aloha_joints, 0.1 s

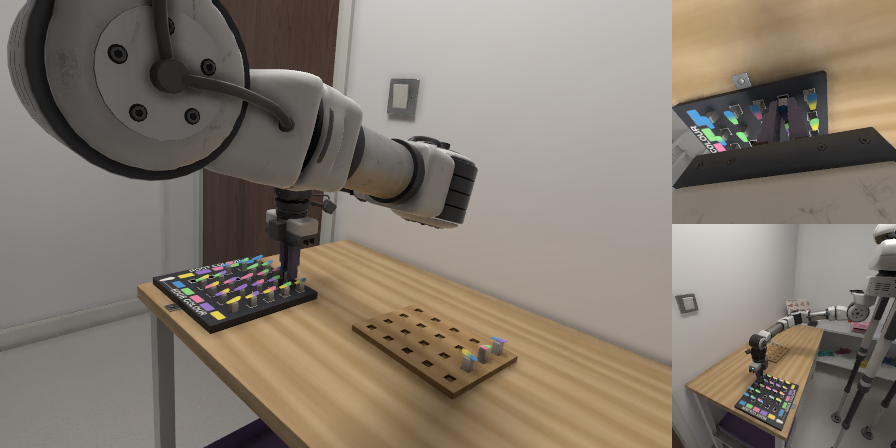R joints 0 75 -92 87 -105 87 84, 639 392 43, 1 0 -100, 7 -100 0, 12. Torso joints 688. Base. Camera 163 -272 382, 64 72 -27, 76 -64 9
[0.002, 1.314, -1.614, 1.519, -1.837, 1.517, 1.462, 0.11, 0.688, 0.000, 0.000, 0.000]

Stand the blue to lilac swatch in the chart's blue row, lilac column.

[0.001, 1.304, -1.624, 1.512, -1.847, 1.504, 1.458, 0.08, 0.688, 0.000, 0.000, 0.000]
